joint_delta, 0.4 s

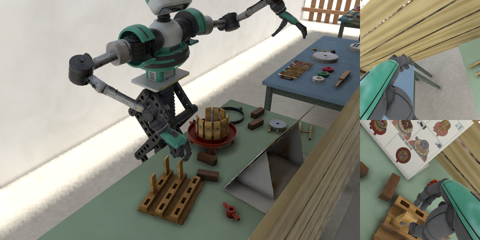R joints 89 96 -113 115 71 -28 12, 411 -392 905, 3 1 -100, 97 26 3, 30, tips 15 24 124, 23 69 126, 6 69 126, -10 40 66, -22 39 59. L joints 56 75 -23 101 64 -92 33, 485 457 1193, -1 0 -100, -94 -34 1, 96, tips 15 32 111, 21 -125 111, 4 -125 113, -12 -126 108, -30 -122 88. Torso joints 324. Base. Camera 1065 -1177 1695, -54 66 -52, 78 62 -3

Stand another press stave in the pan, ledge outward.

R473471478473461545536501t500500500m500500500r500500500l500500500 Lt500500500i500500500m500500499r500499500l500500500 B500500500
